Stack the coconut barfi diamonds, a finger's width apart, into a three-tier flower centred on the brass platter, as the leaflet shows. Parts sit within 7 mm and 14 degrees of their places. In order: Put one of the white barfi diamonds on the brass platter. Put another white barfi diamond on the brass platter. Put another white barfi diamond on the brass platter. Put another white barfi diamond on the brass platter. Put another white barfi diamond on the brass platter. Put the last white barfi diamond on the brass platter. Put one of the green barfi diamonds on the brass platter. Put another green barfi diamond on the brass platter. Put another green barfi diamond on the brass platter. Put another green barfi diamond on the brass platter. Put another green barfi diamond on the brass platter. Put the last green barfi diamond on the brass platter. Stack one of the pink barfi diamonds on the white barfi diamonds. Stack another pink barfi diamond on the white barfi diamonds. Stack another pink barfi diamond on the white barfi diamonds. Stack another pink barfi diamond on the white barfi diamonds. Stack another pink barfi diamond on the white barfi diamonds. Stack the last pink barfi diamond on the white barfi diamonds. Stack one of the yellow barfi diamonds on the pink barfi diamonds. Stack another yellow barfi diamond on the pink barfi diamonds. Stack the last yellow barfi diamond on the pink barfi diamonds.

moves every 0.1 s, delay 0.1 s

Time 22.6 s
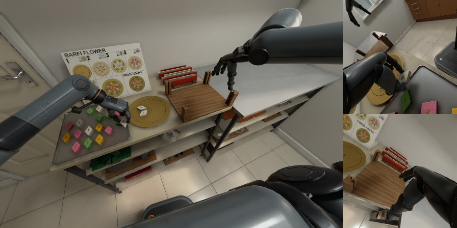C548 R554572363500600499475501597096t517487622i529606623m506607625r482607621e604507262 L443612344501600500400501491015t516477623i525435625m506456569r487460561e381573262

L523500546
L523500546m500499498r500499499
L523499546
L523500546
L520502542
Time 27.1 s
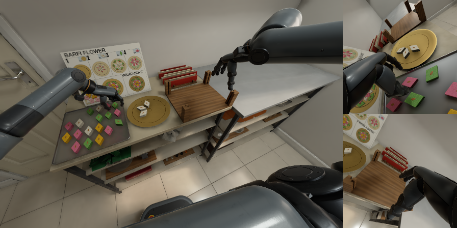C548 R554572363500600499475501597096t517487622i529606623m506607625r482607621e604507262 L420612365500600500419500441032t517488623i526421625m506456575r487460566e382570266

L450500478499482500500
L450500478500483500500
L450500478500483500500e487485465
L452502478500484501500
L457505481499487501500
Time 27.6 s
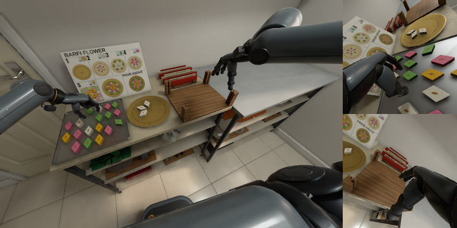C548 R554571363500600499475501597096t517487622i529606623m506607625r482607621e604507262 L393611353501600500444501417032t517488623i526421625m506456575r487460566e373565246

L466508485500491500500
L480509491500495500500
L492507497
L498504500
L500502500
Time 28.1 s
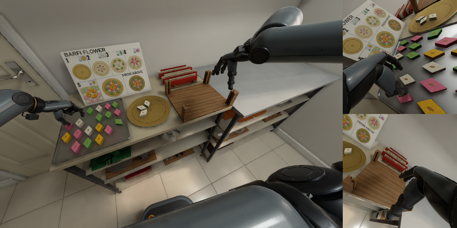C548 R554571363500600499475501597096t517487622i529606623m506607625r482607621e604507262 L377615347500600500457500410032t517488623i526421625m506456575r487460566e371562237

hold
hold
L501503500t500497500i500503500
L502507500500499500500t500495500i499505500
L502509500t500495500
